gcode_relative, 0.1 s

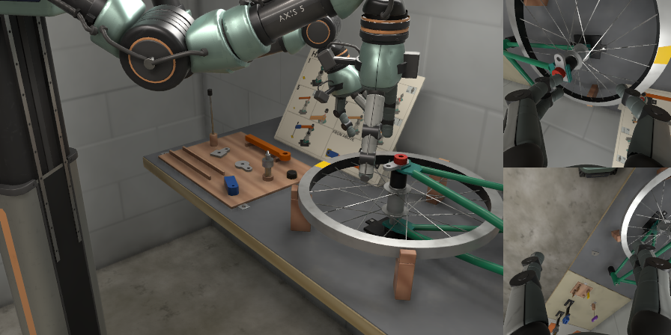R 619 -137 1159, 0 0 -100, 0 100 0, 126, tips 0 -75 146, 12 74 147, -12 74 147. L 565 250 1026, 44 1 -90, -71 61 -34, 78, tips 0 52 146, 12 -43 147, -12 -44 147. Base. Camera 681 -831 1461, -29 85 -44, 95 32 -2

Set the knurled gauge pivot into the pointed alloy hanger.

T2 G91 G1 X-13.9 Y6.7 Z-4.8 A-2.2 B-3.6 C4.1 S60.2
T2 M100 (thumb) 0.0 -3.2 0.1
T2 M100 (index) 0.0 3.1 0.1
T2 M100 (middle) 0.0 3.0 0.1
